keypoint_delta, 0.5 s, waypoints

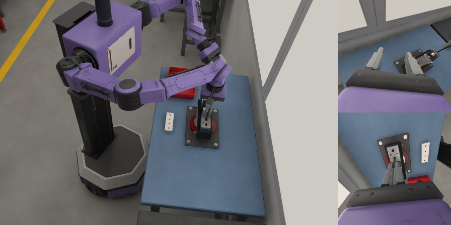R 230 918 809, 1 100 0, -99 1 12, 4. L 301 895 1026, 62 58 -54, -66 0 -75, 60. Base. Camera 1980, 5 76 64, 100 -7 0

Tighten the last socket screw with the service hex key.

R499501502478501484517500517 L501500500 B500500500
